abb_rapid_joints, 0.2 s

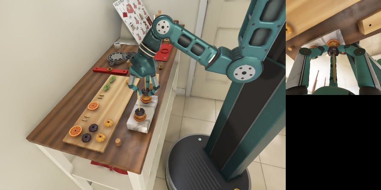R joints 39 -7 126 23 -86 148, 336 -151 940, 0 0 -100, -100 2 0, 31, tips 0 -25 152, 21 12 152, -20 12 152. Torso joints 783. Base. Camera 478 296 1356, -20 -70 -69, -94 34 -7
MoveAbsJ [38.9,-7.0,126.0,23.2,-86.0,147.5], vmax, fine, tool0;
g_MoveTo 31.1;
Set_thumb [0.0,-24.5,151.6];
Set_index [20.5,11.8,151.8];
Set_middle [-20.2,11.7,151.6];
Set_torso [783.3];
Set_base [0.0,0.0,0.0];

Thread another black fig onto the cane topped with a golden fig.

MoveAbsJ [38.8,-7.7,124.2,23.3,-83.3,146.5], vmax, fine, tool0;
g_MoveTo 16.1;
Set_thumb [0.0,-20.2,150.5];
Set_index [14.6,6.9,149.0];
Set_middle [-15.2,5.7,149.5];
Set_base [-0.2,0.0,0.0];
